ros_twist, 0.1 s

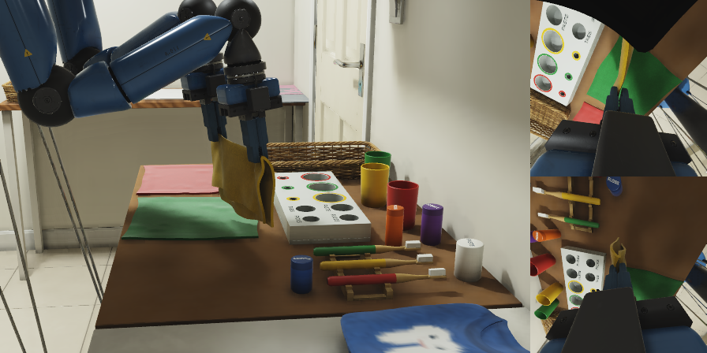R 497 -161 179, 14 -5 -99, -90 -41 -11, 4. L 422 1 179, 14 -4 -99, -90 -42 -11, 7. Base. Camera 482 -1246 447, 2 96 -27, 100 -3 0

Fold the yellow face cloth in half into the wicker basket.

right_twist: {linear: {x: 0.000, y: 0.000, z: 0.000}, angular: {x: 0.00, y: 0.00, z: 0.00}}
right_gripper: {position: 0.003}
left_twist: {linear: {x: 0.000, y: 0.000, z: 0.000}, angular: {x: 0.00, y: 0.00, z: 0.00}}
left_gripper: {position: 0.008}
cmd_vel: {linear: {x: 0.047, y: 0.096}, angular: {z: 0.59}}
